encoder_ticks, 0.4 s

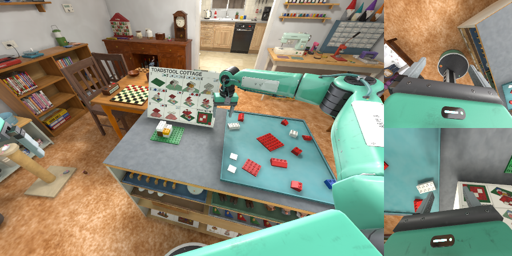R joints 98 44 -104 83 -83 82 -131, 677 -305 103, 0 1 -100, 19 98 1, 75. L joints 110 77 -86 124 108 -107 73, 416 379 264, -1 0 -100, 39 -92 0, 110. Torso joints 624. Base. Camera 136 -18 560, 71 -16 -68, -22 -98 0
3163,2549,863,2989,1102,2978,554,75,3302,2927,1069,3463,3272,832,2876,110,624,0,0,2048

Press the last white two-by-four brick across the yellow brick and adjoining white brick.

3149,2616,836,2983,1092,2946,429,75,3317,2927,1051,3462,3273,836,2874,110,624,0,0,2048
